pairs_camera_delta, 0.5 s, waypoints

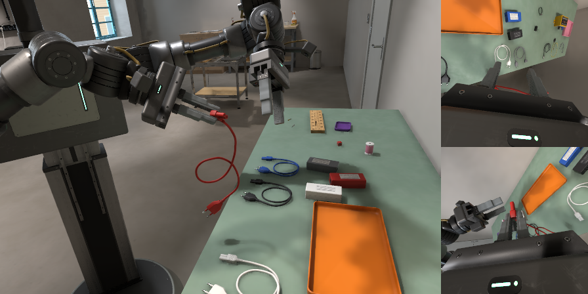R -17 -63 580, 92 34 19, -30 93 -22, 11. L 110 -68 624, 2 97 -25, -52 -20 -83, 56. Camera 1355, -8 -90 -42

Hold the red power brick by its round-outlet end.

R: position x=+1 y=-1 z=+9 rotation rx=+3.8 ry=+2.0 rz=+0.3 grip=-11 | L: position x=+92 y=+31 z=+92 rotation rx=+7.7 ry=-5.8 rz=-15.0
